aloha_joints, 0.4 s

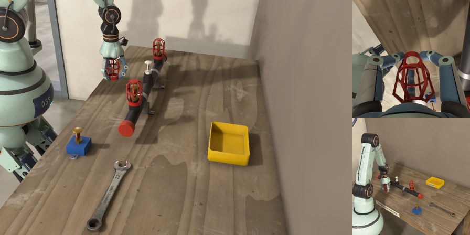R joints -24 15 135 -9 23 80, 291 136 887, 0 0 -100, 66 -75 0, 37, tips 0 -24 145, 24 14 146, -25 14 146. Torso joints 268. Base. Camera 697 -987 1471, -10 83 -55, 99 16 7
[-0.412, 0.263, 2.354, -0.151, 0.393, 1.393, 0.26, 0.000, -0.024, 0.145, 0.024, 0.014, 0.146, -0.025, 0.014, 0.146, 0.268, 0.000, 0.000, 0.000]

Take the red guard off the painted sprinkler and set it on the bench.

[-0.407, 0.458, 2.368, -0.320, 0.184, 1.760, 0.16, 0.000, 0.001, 0.132, -0.012, -0.003, 0.123, 0.011, -0.005, 0.123, 0.268, 0.000, 0.000, 0.000]
